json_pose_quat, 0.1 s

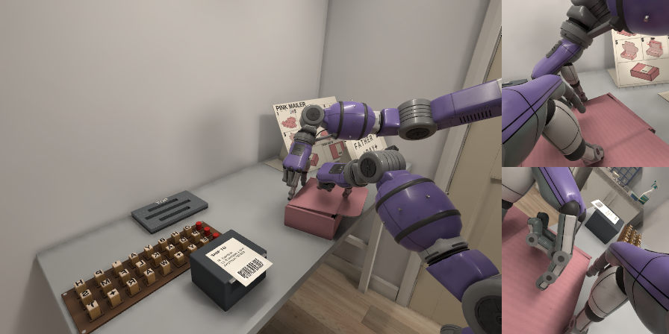R 569 28 76, 2 -1 -100, -9 100 -1, 61, tips 14 -7 124, 14 94 127, 6 44 70, -10 40 62. L 473 -5 97, 15 -50 -85, -98 1 -17, 38, tips 17 -10 125, 15 -84 125, 6 -43 74, -10 -40 66. Base. Camera 252 673 449, 56 -73 -39, -79 -61 1
{"right": {"position": [0.569, 0.028, 0.076], "rotation": [0.008, -0.046, 0.999, -0.007], "gripper": 0.061, "thumb": [0.014, -0.007, 0.124], "index": [0.014, 0.094, 0.127], "middle": [0.006, 0.044, 0.070], "ring": [-0.010, 0.040, 0.062]}, "left": {"position": [0.473, -0.005, 0.097], "rotation": [0.124, 0.660, -0.700, 0.241], "gripper": 0.038, "thumb": [0.017, -0.010, 0.125], "index": [0.015, -0.084, 0.125], "middle": [0.006, -0.043, 0.074], "ring": [-0.010, -0.040, 0.066]}, "base": [0.000, 0.000, 0.000]}

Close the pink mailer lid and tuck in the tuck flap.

{"right": {"position": [0.568, 0.028, 0.070], "rotation": [0.006, -0.048, 0.999, 0.000], "gripper": 0.045, "thumb": [0.015, -0.001, 0.126], "index": [0.015, 0.094, 0.127], "middle": [0.006, 0.044, 0.067], "ring": [-0.010, 0.040, 0.059]}, "left": {"position": [0.450, -0.007, 0.093], "rotation": [0.124, 0.662, -0.699, 0.241], "gripper": 0.041, "thumb": [0.015, -0.007, 0.124], "ring": [-0.010, -0.040, 0.065]}}
